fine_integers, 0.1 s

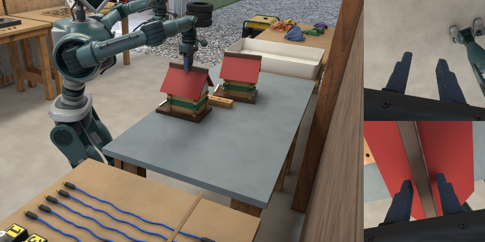R 500 14 232, 1 -1 -100, -50 -87 0, 33. L 368 376 282, -1 0 -100, -50 -87 0, 35. Base. Camera 364 -1481 736, 7 88 -47, 100 -6 4
49984,1410,23207,30293,-8069,183,3327,36814,37579,28202,30330,-8134,-135,3470,0,0,0

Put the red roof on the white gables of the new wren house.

49986,1402,23229,30293,-8063,208,3541,36823,37580,28237,30330,-8134,-132,3470,12,9,0
